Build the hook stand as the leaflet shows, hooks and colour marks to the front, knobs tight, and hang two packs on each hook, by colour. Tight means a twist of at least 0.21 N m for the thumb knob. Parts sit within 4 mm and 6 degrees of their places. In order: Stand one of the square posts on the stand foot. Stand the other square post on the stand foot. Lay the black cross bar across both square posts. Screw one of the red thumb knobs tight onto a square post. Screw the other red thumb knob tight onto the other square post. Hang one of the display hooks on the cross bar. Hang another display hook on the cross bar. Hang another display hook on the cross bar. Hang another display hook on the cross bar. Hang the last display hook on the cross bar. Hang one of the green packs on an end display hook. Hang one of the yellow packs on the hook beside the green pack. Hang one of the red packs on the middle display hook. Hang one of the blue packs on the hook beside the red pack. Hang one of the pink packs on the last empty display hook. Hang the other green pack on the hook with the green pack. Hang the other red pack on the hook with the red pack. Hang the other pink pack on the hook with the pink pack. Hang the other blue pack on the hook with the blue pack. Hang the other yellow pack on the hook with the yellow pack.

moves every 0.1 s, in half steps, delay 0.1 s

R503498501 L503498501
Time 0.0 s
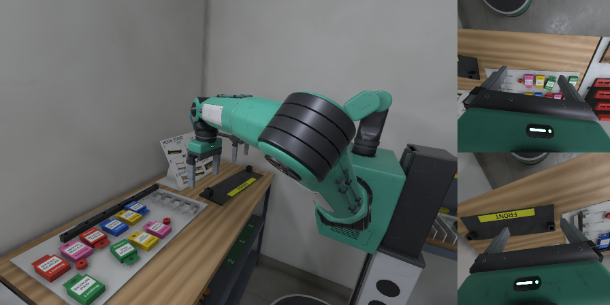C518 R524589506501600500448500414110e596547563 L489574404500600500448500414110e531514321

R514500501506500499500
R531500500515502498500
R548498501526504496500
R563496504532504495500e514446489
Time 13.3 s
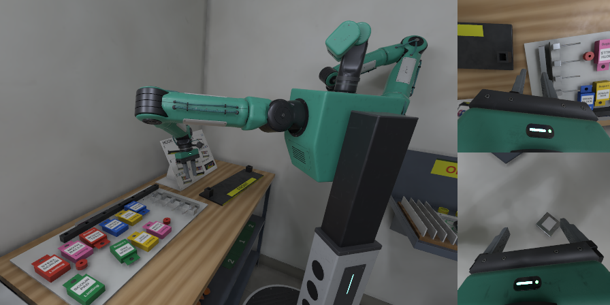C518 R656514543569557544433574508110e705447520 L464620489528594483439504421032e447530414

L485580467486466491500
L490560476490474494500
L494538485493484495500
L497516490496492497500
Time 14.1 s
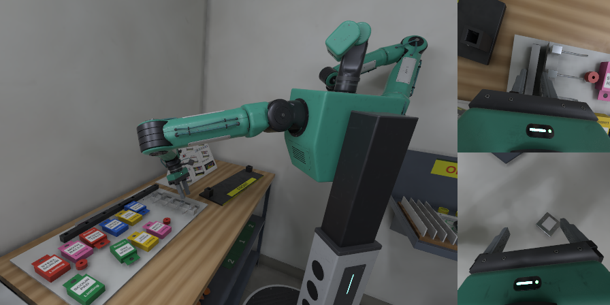C518 R656514543569557544433574508110e705447520 L461637483540590482460500408032e450544410

hold
L503504501
L502518504
L500530504
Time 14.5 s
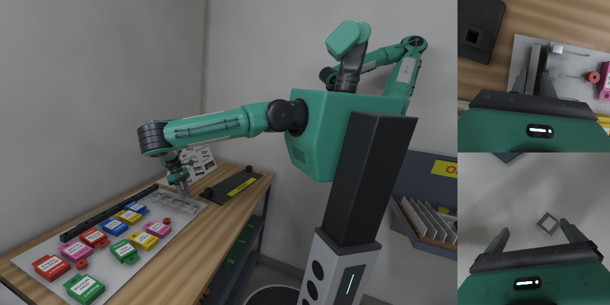C518 R656514543569557544433574508110e705447520 L461639483540590482460500408032e451548411

L500534500
L501530497
L502524499503500501500
L502516499
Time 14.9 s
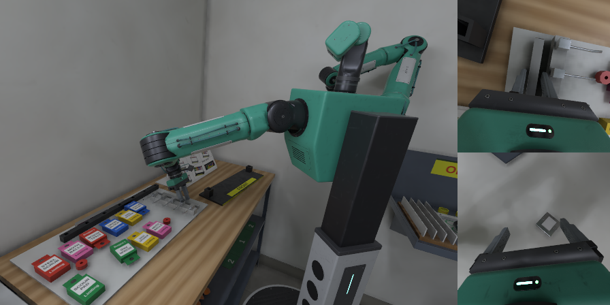C518 R656514543569557544433574508110e705447520 L461645484540590482460500408032e452554411

hold
hold
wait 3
L505496497
hold
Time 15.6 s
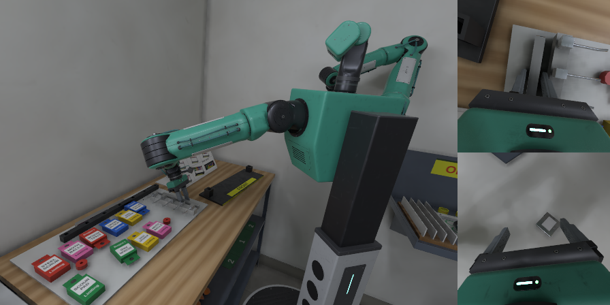C518 R656514543569557544433574508110e705447520 L461647484540590483460501408032e453555411

hold
L501496497
hold
L502496499500500500467
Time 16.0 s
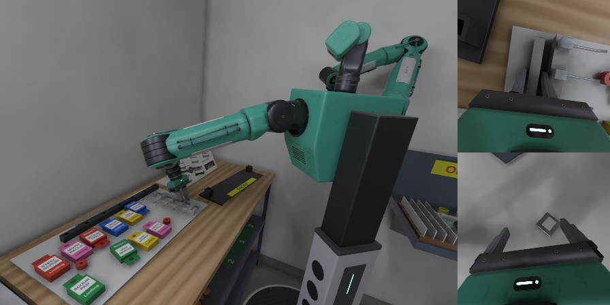C518 R656514543569557544433574508110e705447520 L461647483540590483460500408032e453555411

hold
hold
hold
L504496498
L504480498
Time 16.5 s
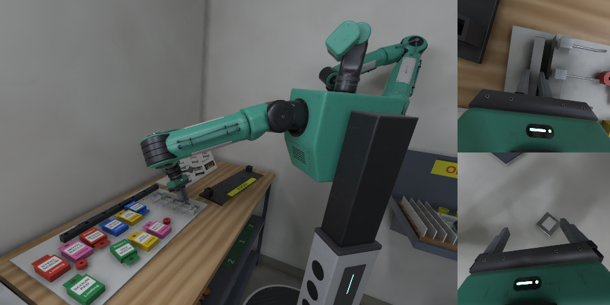C518 R656514543569557544433574508110e705447520 L461647483540590483460500408019e453555411

L505458502
L516442510503500505500
L534434518505502509500
L556440534508502516500
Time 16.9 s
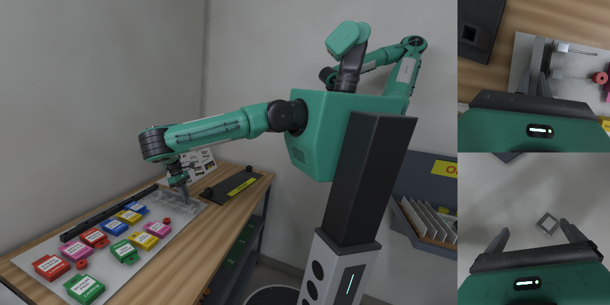C518 R656514543569557544433574508110e705447520 L463638485538591484460500408019e450545411

L572448550511502521500
L576456564515502524500
L574460572518502526500
L567464576517502527500
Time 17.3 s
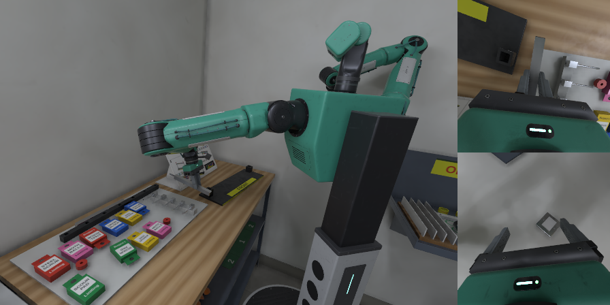C518 R656514543569557544433574508110e705447520 L478628497521597491458501409019e451552414

L563468582518504529500
L561472590518504531500
L556474595519502533500
L553478596519502533500
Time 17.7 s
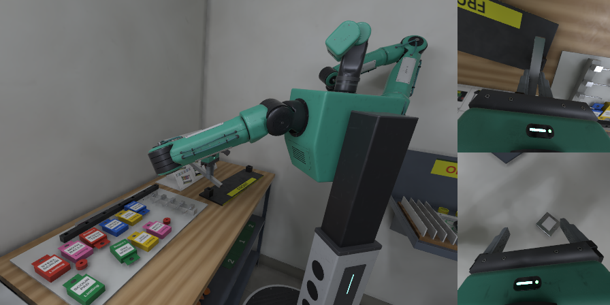C518 R656514543569557544433574508110e705447520 L490621517499600504455503411019e457573431

L552482599519504533500
L549486598519504533500
L549488598519504533500
L552490599518504531500
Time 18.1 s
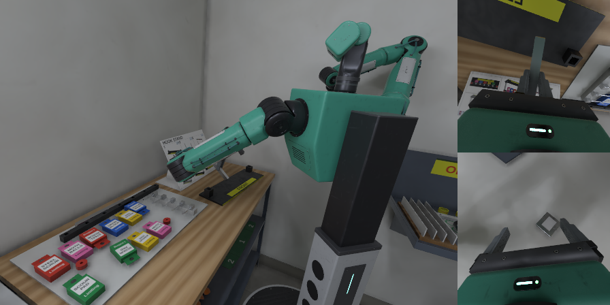C518 R656514543569557544433574508110e705447520 L500618539474595517453503412019e468586455

L553492596518504531500
L555496593518504531500
L557498592518504531500e562510592
L562498592518504529500e565504590
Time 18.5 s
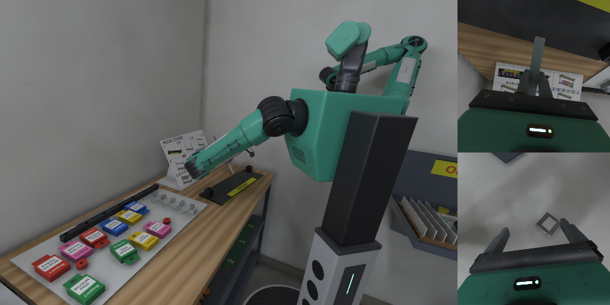C518 R656514543569557544433574508110e705447520 L512617561453583530450503414019e481590477

L564498588517504527500e571502584
L569500584517502527500e576500580
L571502580517502527500e580496575
L576502575516504526500e585494571
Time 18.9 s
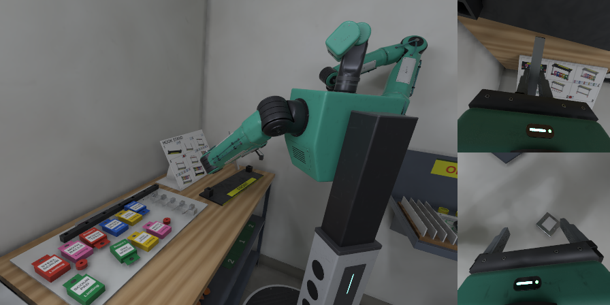C518 R656514543569557544433574508110e705447520 L526616581437567540448502415019e497590495

L577502573515504524500e589492566
L576502568512504523500e592488560
L573502561511504521500e590486552
L556502543508502516500e571488537
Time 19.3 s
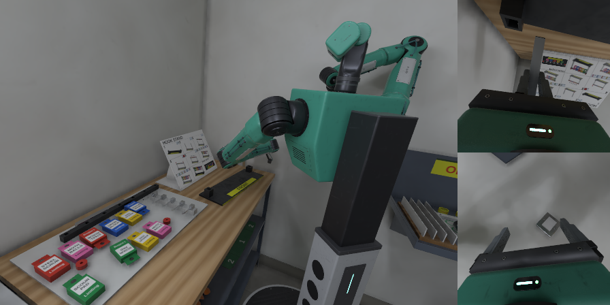C518 R657514543569557544433574508110e705447520 L540616596428552547446501416019e511588506

L535504524505502509500
L515502510
hold
L496500497500500500500
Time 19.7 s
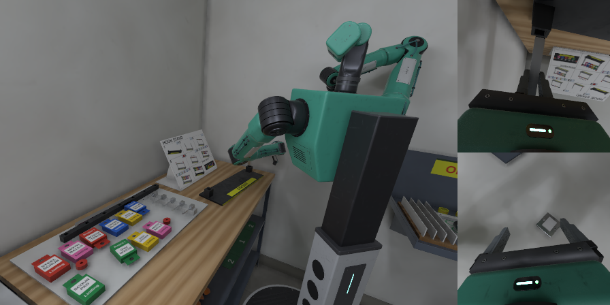C518 R657514543569557544433574508110e705447520 L549616603425543550445500417019e522586512

hold
hold
L500504496
L500508496
